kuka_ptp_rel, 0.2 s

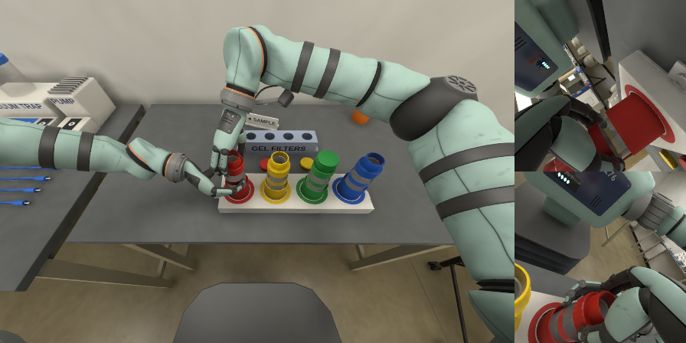R joints 102 31 -68 83 -83 103 75, 410 53 145, 0 0 -100, -85 53 0, 42, tips 12 12 104, 17 66 105, 4 67 105. L joints 106 73 -117 122 18 42 -46, 408 53 93, 47 -83 -29, 87 49 0, 41, tips 12 -9 105, 17 -63 105, 3 -63 105. Torso joints 191. Base. Head 0 43. Camera 174 1 440, 59 0 -81, 0 -100 0

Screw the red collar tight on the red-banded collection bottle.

R: PTP_REL {A1 -1.35, A2 1.45, A3 1.42, A4 2.68, A5 -0.35, A6 -4.26, A7 8.41}
R: GRIP(27.3)
L: GRIP(26.2)
